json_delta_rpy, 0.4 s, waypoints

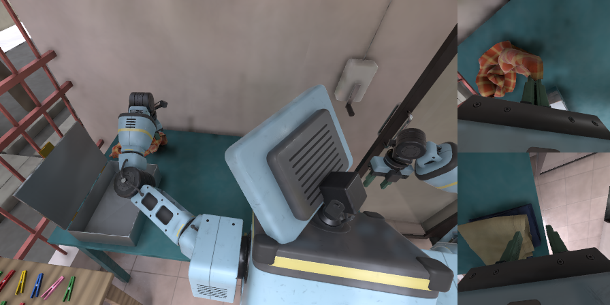R 428 -263 903, 0 0 -100, 2 -100 0, 49. L 569 611 873, 15 1 -99, -66 -74 -11, 2. Base. Camera -107 202 1569, 67 8 -74, 14 -99 2

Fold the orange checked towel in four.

{"right": {"position": {"x": 0.7, "y": -0.1, "z": -0.3}}, "left": {"position": {"x": 4.3, "y": -29.7, "z": 60.0}, "rotation": {"roll": 1.8, "pitch": -8.2, "yaw": -5.5}, "grip": 0.00}}
